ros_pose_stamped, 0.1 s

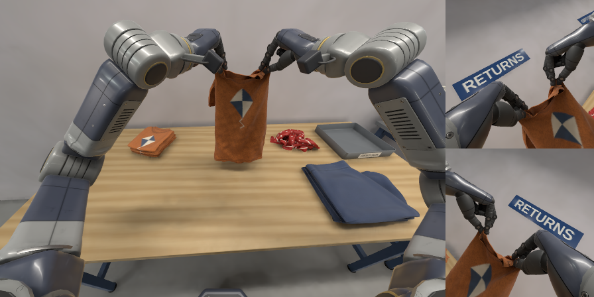R 585 -121 1289, 65 35 -67, 59 32 74, 0, tips 14 40 125, 25 51 126, 5 53 126, -10 43 56, -22 42 51. L 585 5 1289, 66 -34 -67, -60 31 -74, 0, tips 14 -42 125, 25 -50 126, 5 -53 125, -10 -43 56, -22 -42 51. Base. Head 0 40. Camera 128 -1 1386, 76 0 -65, 0 -100 0
right_pose: {position: {x: 0.5851, y: -0.1214, z: 1.2888}, orientation: {x: 0.469, y: 0.785, z: 0.349, w: 0.207}}
right_gripper: {position: 0.0000}
right_thumb: {thumb_x: 0.0140, thumb_y: 0.0405, thumb_z: 0.1253}
right_index: {index_x: 0.0247, index_y: 0.0507, index_z: 0.1259}
right_middle: {middle_x: 0.0054, middle_y: 0.0527, middle_z: 0.1256}
right_ring: {ring_x: -0.0099, ring_y: 0.0433, ring_z: 0.0561}
right_little: {little_x: -0.0219, little_y: 0.0418, little_z: 0.0509}
left_pose: {position: {x: 0.5850, y: 0.0048, z: 1.2892}, orientation: {x: -0.474, y: 0.782, z: -0.347, w: 0.210}}
left_gripper: {position: 0.0000}
left_thumb: {thumb_x: 0.0142, thumb_y: -0.0418, thumb_z: 0.1247}
left_index: {index_x: 0.0250, index_y: -0.0499, index_z: 0.1256}
left_middle: {middle_x: 0.0053, middle_y: -0.0527, middle_z: 0.1245}
left_ring: {ring_x: -0.0100, ring_y: -0.0429, ring_z: 0.0556}
left_little: {little_x: -0.0218, little_y: -0.0416, little_z: 0.0509}
base: {forward: 0.0000, left: 0.0000, turn_left: 0.000}
head: {pan: -0.001, tilt: 0.701}

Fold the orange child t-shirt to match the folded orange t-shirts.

right_pose: {position: {x: 0.5754, y: -0.1213, z: 1.2934}, orientation: {x: 0.468, y: 0.784, z: 0.351, w: 0.210}}
right_thumb: {thumb_x: 0.0212, thumb_y: 0.0836, thumb_z: 0.0998}
right_index: {index_x: 0.0171, index_y: 0.0290, index_z: 0.1154}
right_middle: {middle_x: 0.0040, middle_y: 0.0323, middle_z: 0.1136}
right_ring: {ring_x: -0.0100, ring_y: 0.0435, ring_z: 0.0560}
right_little: {little_x: -0.0215, little_y: 0.0418, little_z: 0.0509}
left_pose: {position: {x: 0.5753, y: 0.0050, z: 1.2938}, orientation: {x: -0.473, y: 0.781, z: -0.348, w: 0.214}}
left_thumb: {thumb_x: 0.0212, thumb_y: -0.0829, thumb_z: 0.1000}
left_index: {index_x: 0.0168, index_y: -0.0287, index_z: 0.1149}
left_middle: {middle_x: 0.0048, middle_y: -0.0344, middle_z: 0.1138}
left_ring: {ring_x: -0.0103, ring_y: -0.0426, ring_z: 0.0557}
left_little: {little_x: -0.0211, little_y: -0.0407, little_z: 0.0517}
base: {forward: -0.0333, left: 0.0000, turn_left: 0.001}
